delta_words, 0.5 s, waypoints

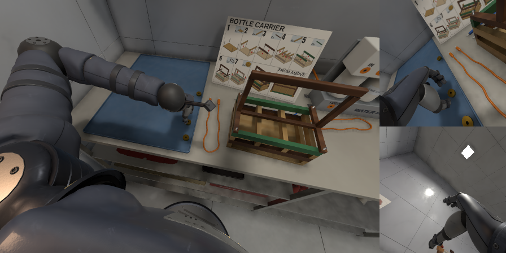R 136 -265 270, 23 2 97, -5 -100 3, 96, tips 15 -12 123, 21 106 124, 4 106 125, -13 107 122, -28 104 102. L -9 465 377, 0 100 0, -23 0 -97, 39, tips 15 -20 124, 23 -74 125, 7 -74 125, -10 -40 66, -21 -39 60. Base. Head 25 55. Camera 523, 0 82 57, 100 0 0

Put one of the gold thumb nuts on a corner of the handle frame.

R right 1 down 1 tipaway 0i500500500r500500500 L right 2 down 39 away 1 tipaway 1t500500500i500500499m500500500r500500501l500500501 E501499
